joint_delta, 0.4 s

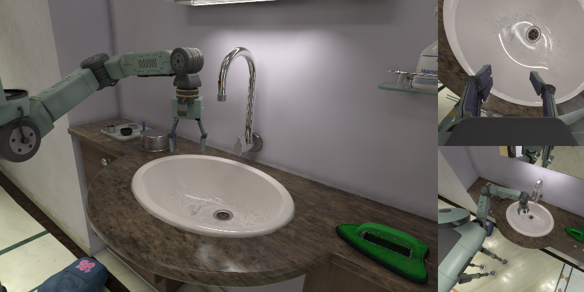R joints -26 110 77 107 67 96 60, 607 -239 973, 0 -1 -100, 57 -82 0, 74. Torso joints 617. Base. Camera 77 -783 1269, 73 58 -36, 64 -77 4

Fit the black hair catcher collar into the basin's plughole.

R502500501499500500499500 B508545500
